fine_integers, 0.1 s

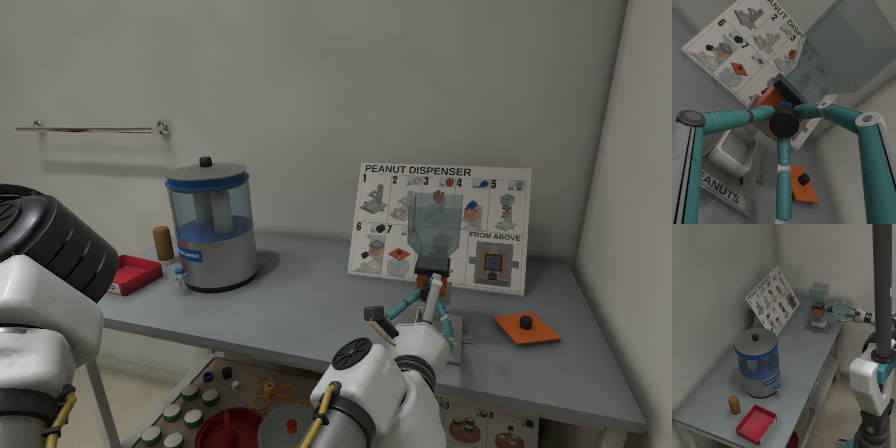R 515 -457 132, 97 24 0, 23 -94 26, 22, tips 0 -18 198, 15 8 199, -15 9 199. Base. Camera -64 -648 480, 79 51 -35, 54 -84 -3
51466,-45694,13162,21358,5525,22143,2209,0,-1773,19814,1528,845,19865,-1485,858,19866,0,0,0

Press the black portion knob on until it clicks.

52192,-45516,13116,21361,5522,22129,747,0,-487,19449,-406,-224,19066,411,-207,19126,8,-7,0
